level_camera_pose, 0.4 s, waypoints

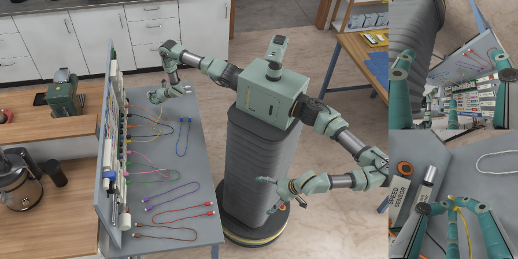R -325 1394 1534, -75 55 36, 58 81 -5, 4, tips 0 -7 144, 11 5 146, -10 5 146. L 284 1206 710, -41 85 34, -23 27 -94, 142, tips 0 82 147, 71 -41 147, -71 -41 147. Base. Camera 1491, -3 74 67, 100 4 0
R419848634425555536558581495004t500500500i500500500m500500500 L571801428459585534477527406142t500500500i500500500m500500500 B500500500

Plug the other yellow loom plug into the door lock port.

R418839628423544546559576527029t500521486i465484471m535485471
